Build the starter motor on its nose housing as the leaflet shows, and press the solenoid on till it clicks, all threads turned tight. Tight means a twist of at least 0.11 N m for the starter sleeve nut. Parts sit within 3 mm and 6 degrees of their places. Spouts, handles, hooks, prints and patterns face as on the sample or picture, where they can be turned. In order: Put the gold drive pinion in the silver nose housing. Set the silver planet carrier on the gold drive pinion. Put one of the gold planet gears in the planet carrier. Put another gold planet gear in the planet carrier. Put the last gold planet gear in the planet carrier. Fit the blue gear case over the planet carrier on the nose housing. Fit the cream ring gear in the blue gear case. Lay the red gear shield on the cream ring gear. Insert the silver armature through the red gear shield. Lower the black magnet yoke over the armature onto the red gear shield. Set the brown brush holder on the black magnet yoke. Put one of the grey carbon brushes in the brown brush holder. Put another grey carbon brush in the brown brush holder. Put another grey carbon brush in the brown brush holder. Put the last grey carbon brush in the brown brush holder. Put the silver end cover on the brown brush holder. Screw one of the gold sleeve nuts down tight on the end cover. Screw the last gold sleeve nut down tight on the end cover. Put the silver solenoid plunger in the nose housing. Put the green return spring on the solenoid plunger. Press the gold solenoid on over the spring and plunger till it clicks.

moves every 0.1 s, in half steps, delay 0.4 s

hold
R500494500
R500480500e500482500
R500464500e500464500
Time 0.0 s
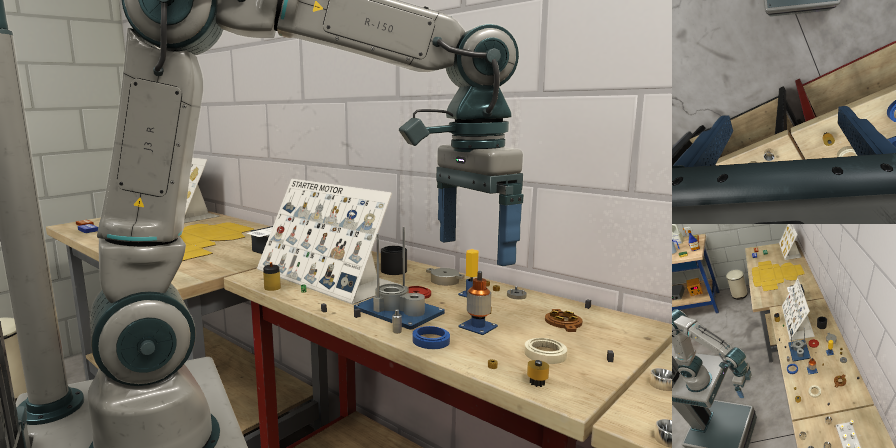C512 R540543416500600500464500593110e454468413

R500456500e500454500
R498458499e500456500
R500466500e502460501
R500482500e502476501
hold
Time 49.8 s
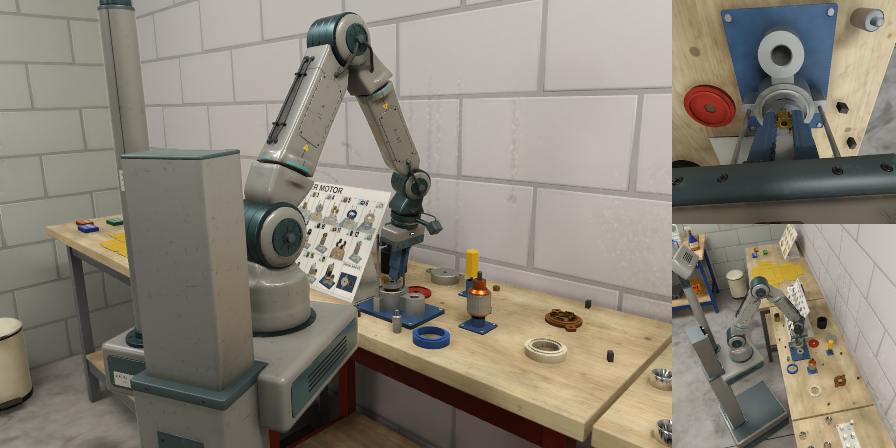C512 R534599556488598513429500430015e502469516

R500510500
R500506500
hold
hold
R500502500498500499510
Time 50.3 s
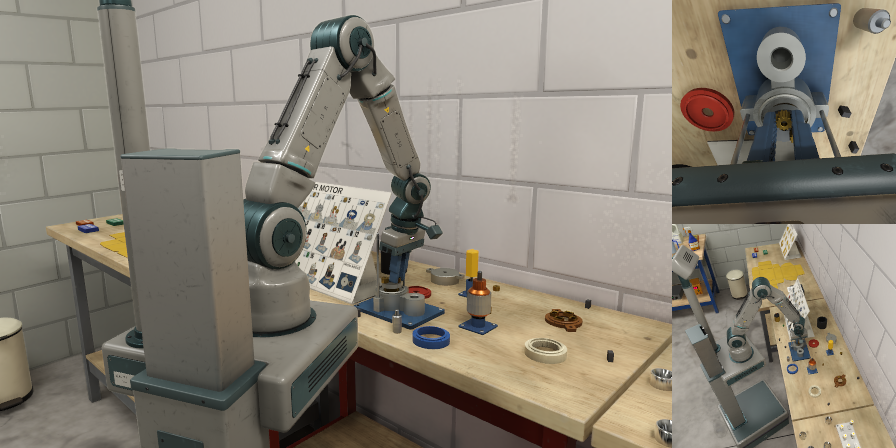C512 R534601556488598513429500430015e504470517

R500502500498500499506
R500502500500500500500
hold
hold
hold
hold
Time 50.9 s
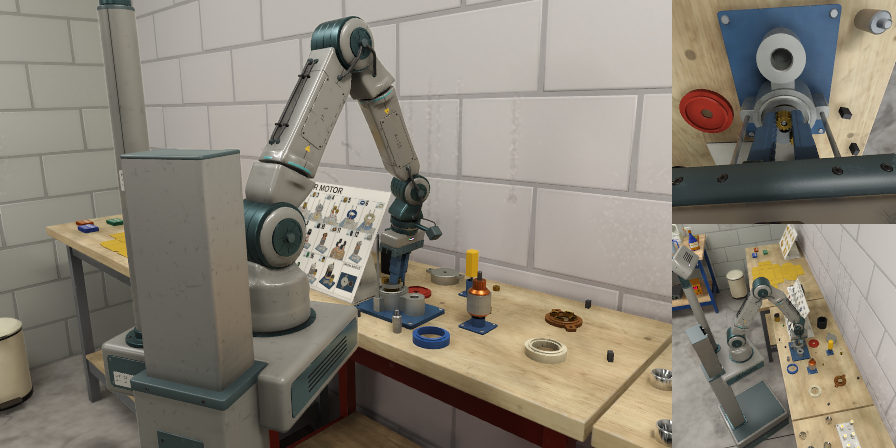C512 R534601556488599512429500430015e504470517

hold
R500486500500500500512
R500470500
R502452501
R504440501500502500500
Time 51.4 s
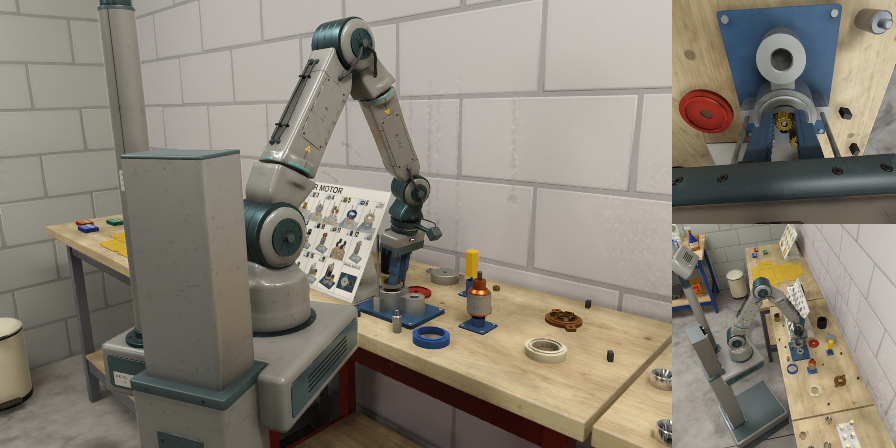C512 R534602556488599512429500430021e504471517

R519438508500512500500
R533444515498522499500
R548454522498530499500
R558464525498536499500
R561472524498538499500
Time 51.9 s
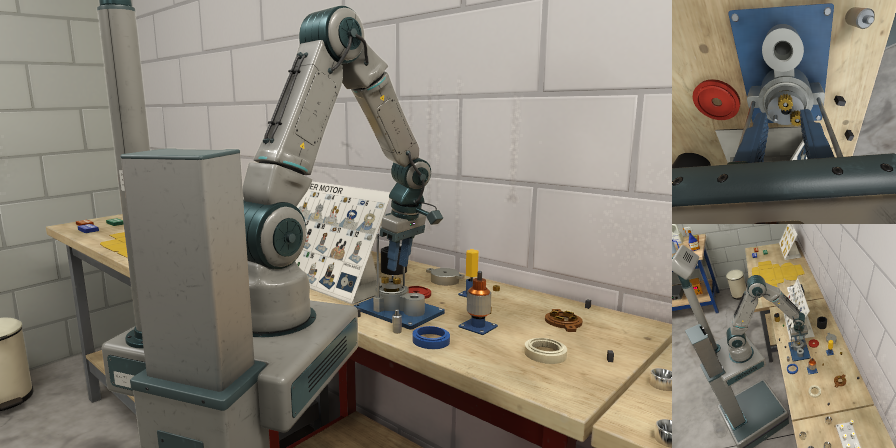C512 R535589556489599513426501433033e497466512

R561476527498538499500
R561480527498538499500
R561484527498538499500
R560488526497538501500
R561490524497540501500
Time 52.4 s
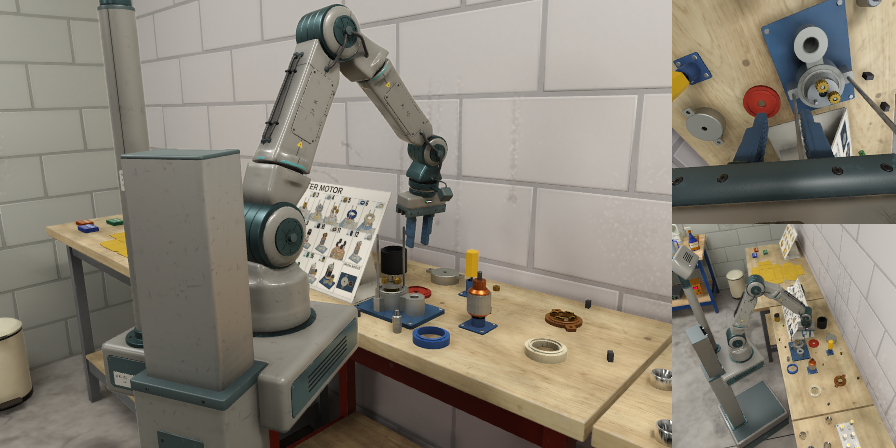C512 R552579563495599514407500462033e498467514

R561492524498538499500
R561494524498538499500
R560496526498538499500
R561500527498538499500
R561502524498538499500
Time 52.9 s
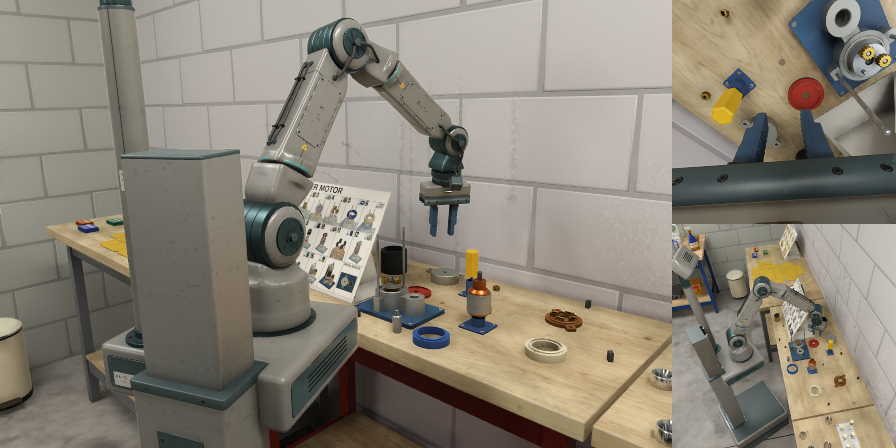C512 R566576569499599513400500494033e503473522

R561506524497540501500
R560510526497540501500
R560516526498538499500
R559522523500538500500
R560532521499538502500
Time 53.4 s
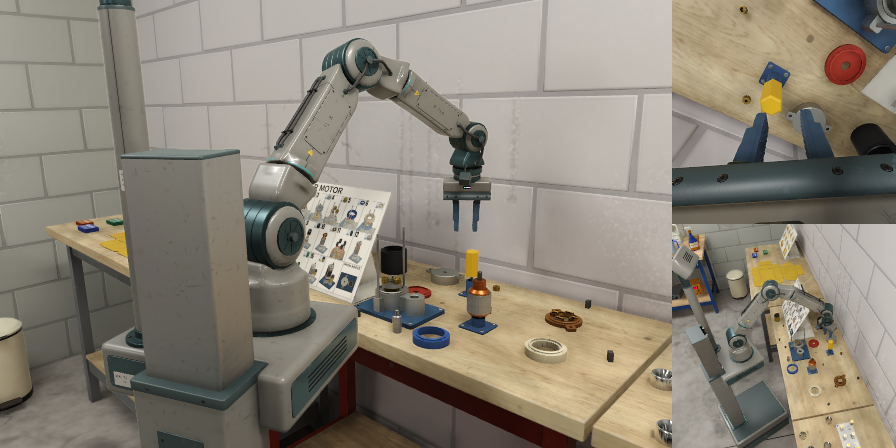C512 R584576577503599510406500533033e510482532

R556550524499536502500
R550568522500532500500
R536584515500522500500e532574528
R520594506500512500500
R507588504
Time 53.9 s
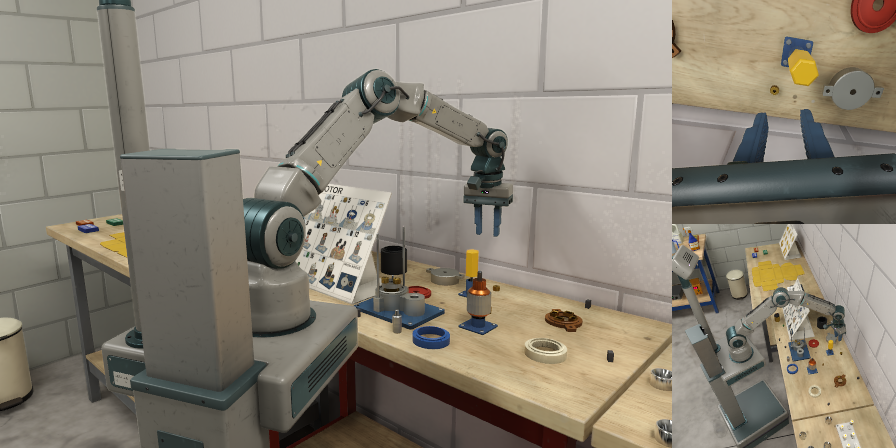C512 R598584583505600507420500560033e521499540

R502570501
R498546499
R498530499
R499512502
R500504500
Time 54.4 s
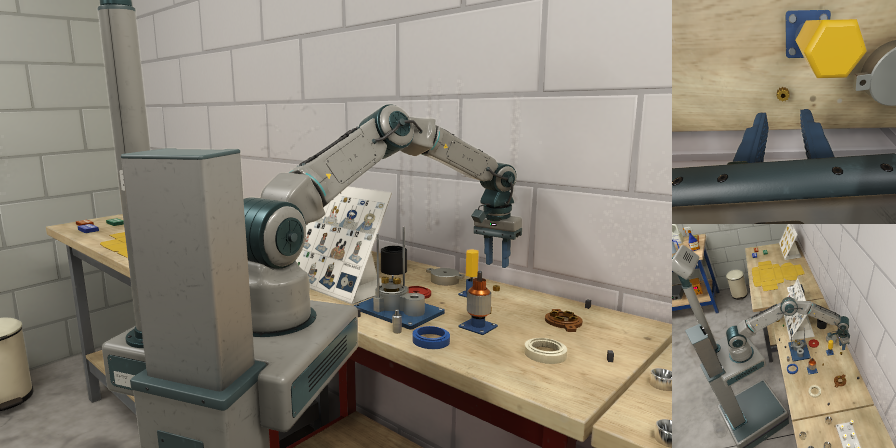C512 R603605585506600506428500569033e527514545

hold
hold
R500504500
R500512500
R500524500
R500532500
